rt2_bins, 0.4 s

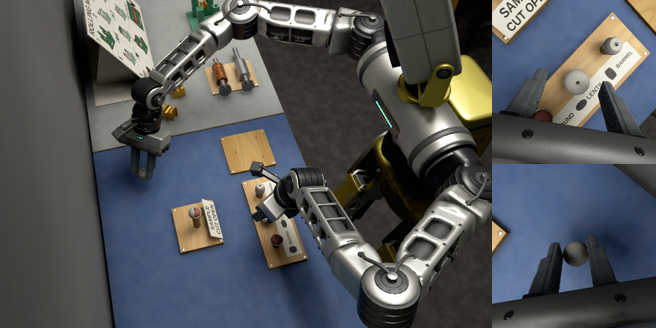R 620 -176 58, 28 33 -90, 76 -65 0, 28. L 365 23 86, 21 -37 -90, -87 -50 0, 60. Base. Camera 587 595 1119, -17 -55 -82, -96 29 0

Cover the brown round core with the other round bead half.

0 82 175 161 128 128 128 192 148 186 155 128 128 128 115 128 128 128
